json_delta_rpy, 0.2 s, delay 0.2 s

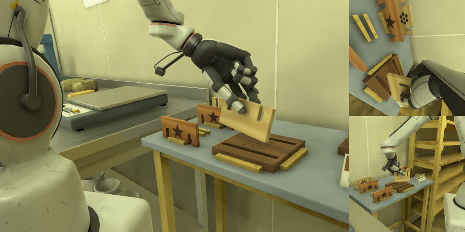R 514 -221 126, -55 -53 -65, 80 -56 -23, 8, tips 21 48 177, 34 78 178, 9 76 178, -14 61 80, -31 60 72. Base. Camera -116 -270 294, 90 34 -28, 33 -94 -9

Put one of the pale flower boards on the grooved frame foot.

{"arm": {"position": {"x": -2.4, "y": -1.2, "z": -10.7}, "rotation": {"roll": -0.6, "pitch": 1.2, "yaw": 2.1}, "grip": 0.00}}
